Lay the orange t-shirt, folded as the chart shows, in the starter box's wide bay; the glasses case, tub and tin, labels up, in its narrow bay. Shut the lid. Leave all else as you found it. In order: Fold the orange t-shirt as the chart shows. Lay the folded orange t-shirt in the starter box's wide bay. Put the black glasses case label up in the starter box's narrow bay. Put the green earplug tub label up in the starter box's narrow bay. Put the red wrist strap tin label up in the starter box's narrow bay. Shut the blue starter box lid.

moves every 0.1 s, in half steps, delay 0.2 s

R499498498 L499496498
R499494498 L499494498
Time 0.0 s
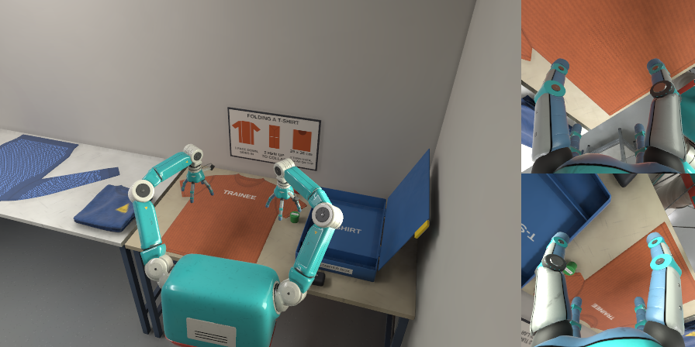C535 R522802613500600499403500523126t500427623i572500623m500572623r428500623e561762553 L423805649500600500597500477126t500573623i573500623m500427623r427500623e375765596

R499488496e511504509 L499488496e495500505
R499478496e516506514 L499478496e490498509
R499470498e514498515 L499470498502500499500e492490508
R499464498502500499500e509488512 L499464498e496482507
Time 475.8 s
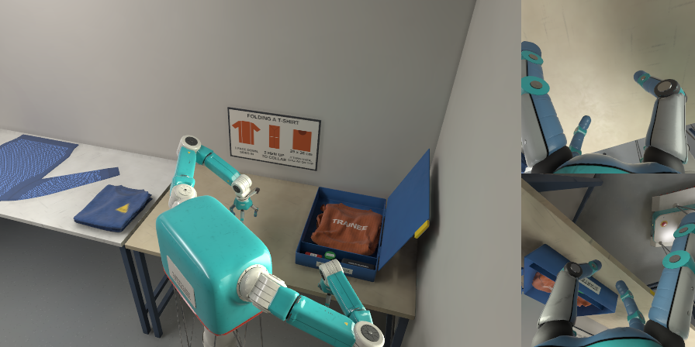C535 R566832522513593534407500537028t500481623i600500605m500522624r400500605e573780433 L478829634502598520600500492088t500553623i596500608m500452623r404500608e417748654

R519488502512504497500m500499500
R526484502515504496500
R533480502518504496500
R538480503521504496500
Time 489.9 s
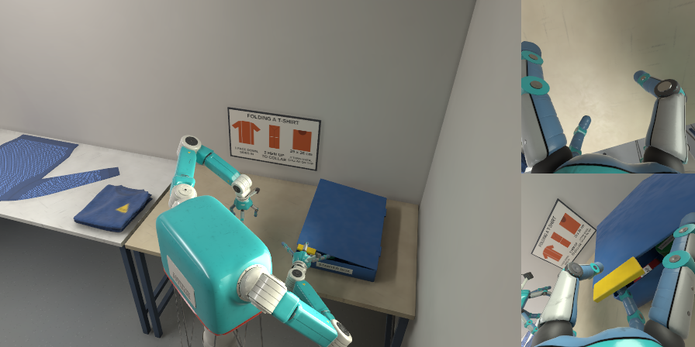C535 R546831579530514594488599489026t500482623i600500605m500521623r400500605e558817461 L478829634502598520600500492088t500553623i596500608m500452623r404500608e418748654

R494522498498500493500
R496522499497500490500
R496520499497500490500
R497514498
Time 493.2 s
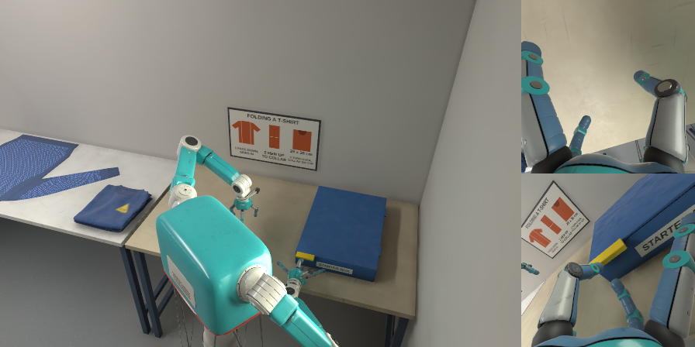C535 R542844568532515593502599484019t500482623i600500605m500515619r400500605e552822452 L478829634502598520600500492088t500553623i596500608m500452623r404500608e418748654

hold
R501492496t500471501i456500518m500540504r544500518 Lt500505500i499500501m500489500
R502486494t500457501i468500518m500549504r532500518 Lt500513500m500481500
R504478491t500451499i479500512m500551502r521500512 Lt500516501m500477500
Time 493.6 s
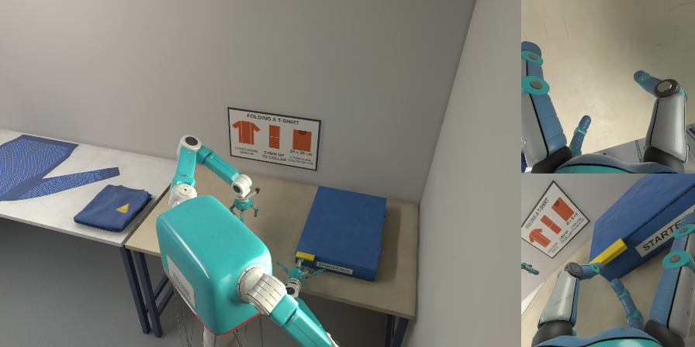C535 R542844568532515594502599484021t500481623i599500606m500516620r401500606e552822452 L478829634502598520600500492088t500554623i596500608m500452623r404500608e418748654

R510470487t500466496i503500500m500535496r497500500 Lt500512500
R509462484t500483497i506500499r494500499
R510460483t500491497m500508497 Lt500504500
R510460483
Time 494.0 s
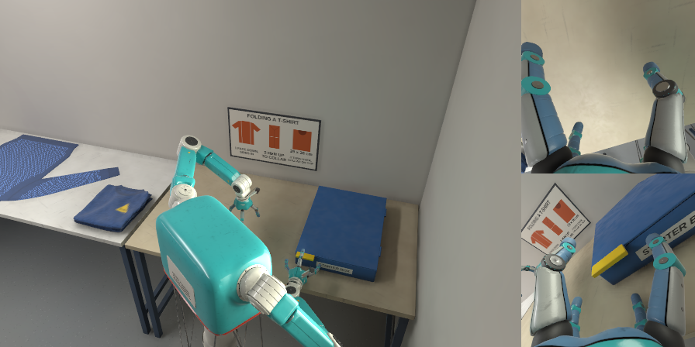C535 R543839566532515594502599484126t500429623i573500622m500571623r427500622e555819450 L478829634502598520600500492126t500570624i596500609m500428623r404500608e418748654

R510458483t500499499
R509458484
R509460484 L498496499
R510460483
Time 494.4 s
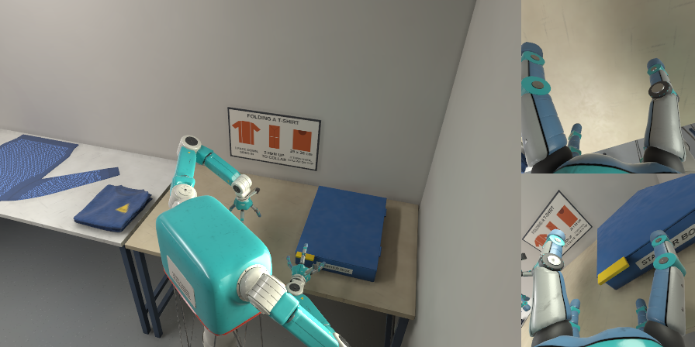C535 R546830562532515594502599484126t500423621i576500621m500576621r424500621e559813446 L478829634502598520600500492126t500573624i595500609m500427623r404500608e418748654

R510458483
R509462484
R508468486
R506474489
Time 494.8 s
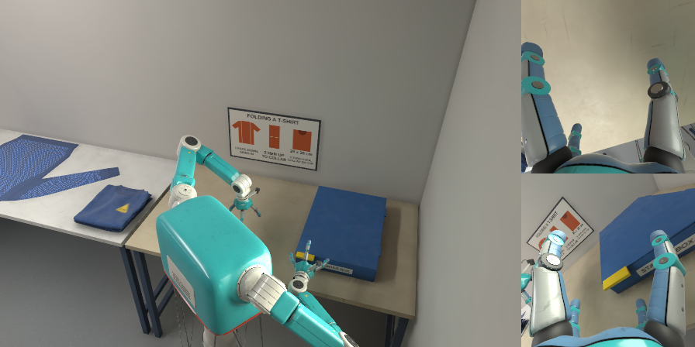C535 R548822559532515594502599484126t500424621i576500621m500576621r424500621e563807443 L478828634502598520600500492126t500573624i595500609m500427623r404500608e417748654

R502482494
hold
R500496500
hold
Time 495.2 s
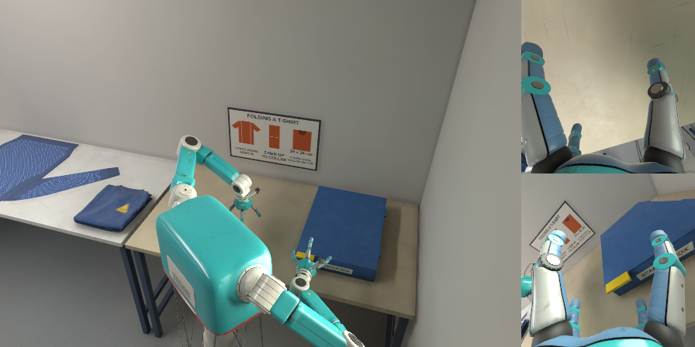C535 R549817557532515594502599484126t500424621i576500621m500576621r424500621e565805442 L478828634502598520600500492126t500573624i595500609m500427623r404500608e417748654

R498496499
hold
hold
hold
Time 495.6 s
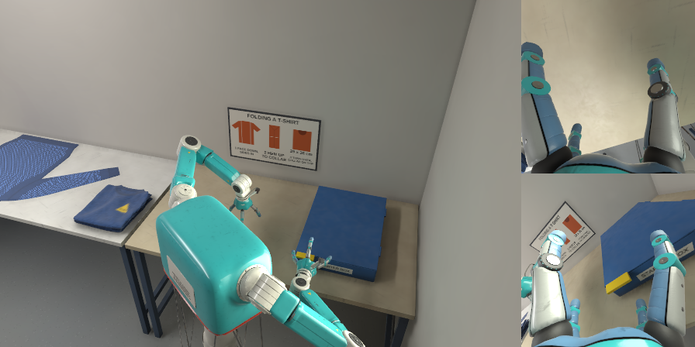C535 R549817557532515594502599484126t500424621i576500621m500576621r424500621e565805442 L478828634502598520600500492126t500573624i595500609m500427623r404500608e417748654

hold
hold
hold
hold
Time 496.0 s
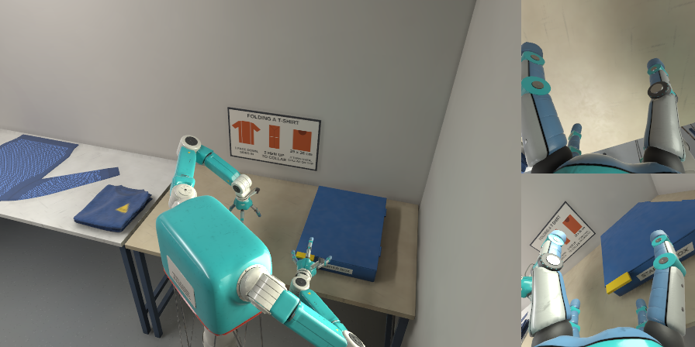C535 R549817557532515594502599484126t500424621i576500621m500576621r424500621e565805442 L478828634502598520600500492126t500573624i595500609m500427623r404500608e417748654

hold
hold
hold
hold
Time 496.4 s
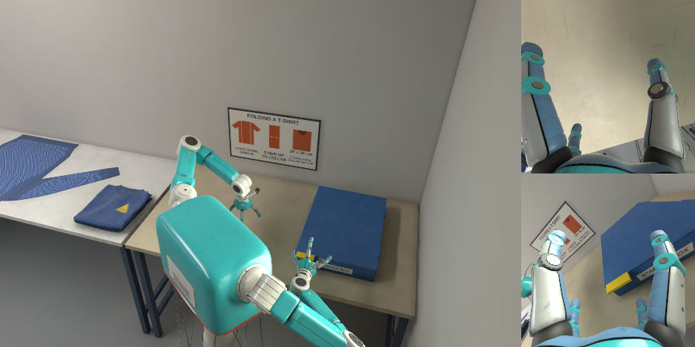C535 R549817557532515594502599484126t500424621i576500621m500576621r424500621e565805442 L478828634502598520600500492126t500573624i595500609m500427623r404500608e417748654

hold
hold
hold
hold
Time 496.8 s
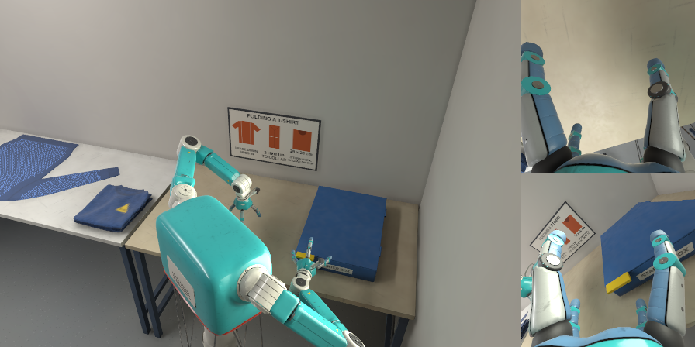C535 R549817557532515594502599484126t500424621i576500621m500576621r424500621e565805442 L478828634502598520600500492126t500573624i595500609m500427623r404500608e417748654

done
